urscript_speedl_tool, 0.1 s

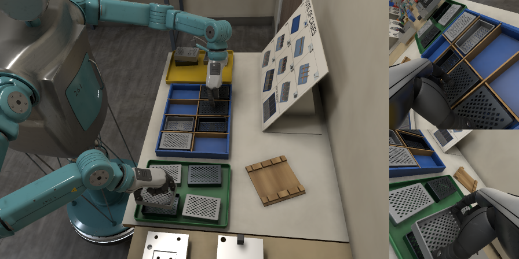R -165 743 405, 0 100 0, 97 0 25, 48, tips 16 1 124, 23 92 126, 5 36 74. L 5 773 807, 2 99 16, 11 -16 98, 51, tips 15 -1 124, 16 -92 126, 7 -43 74. Base. Camera 826, -6 76 64, 100 8 0

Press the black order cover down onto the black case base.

speedl(in_tool([0.000, 0.000, 0.000, 0.00, 0.00, 0.00]), a=5) # right
rq_move(104) # right
set_thumb([0.000, 0.000, 0.000]) # right
set_index([0.000, 0.000, 0.000]) # right
set_middle([0.000, 0.000, 0.000]) # right
speedl(in_tool([0.002, 0.013, -0.072, 0.00, 0.00, 0.00]), a=5) # left
rq_move(115) # left
set_thumb([0.000, 0.000, 0.000]) # left
set_index([-0.004, -0.004, -0.009]) # left
set_middle([0.000, 0.000, 0.000]) # left
set_base([0.000, 0.000, 0.00])
